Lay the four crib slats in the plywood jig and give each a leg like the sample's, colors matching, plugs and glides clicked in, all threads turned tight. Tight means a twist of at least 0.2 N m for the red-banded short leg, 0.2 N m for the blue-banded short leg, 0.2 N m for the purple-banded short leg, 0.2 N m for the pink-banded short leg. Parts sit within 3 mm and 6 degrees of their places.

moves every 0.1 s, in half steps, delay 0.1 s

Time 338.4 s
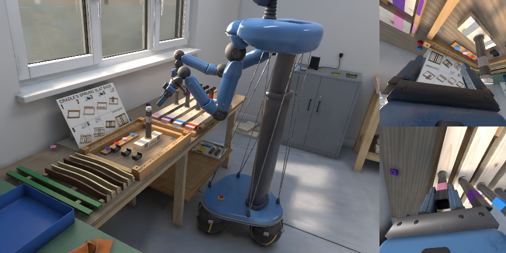C524 R487652762500600500600500493029e564611747 L464645659442582503495500400094e555653655

R500500500500610500500
R500500500500612500500
R500500500500612500500
R500500500500612500500
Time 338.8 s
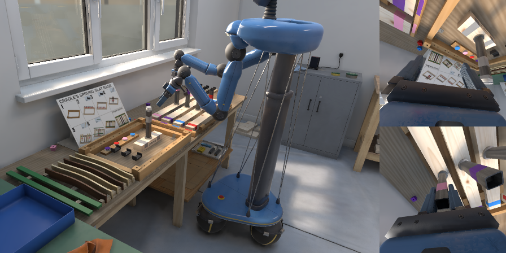C524 R487652762500600500564500423029e564611747 L464645659442582503495500400094e555653655

R500500500500612500500
R500500500500612500500
R500500500500612500500
R500500500500612500500
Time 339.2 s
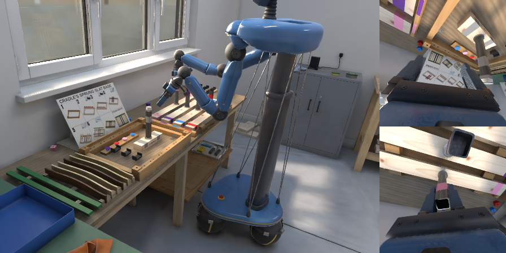C524 R487652762500600500484500401029e564611747 L464645659442582503495500400094e555653655

R500500500500612500500
R500500500500612500500
R500500500500612500500
R500500500500612500500
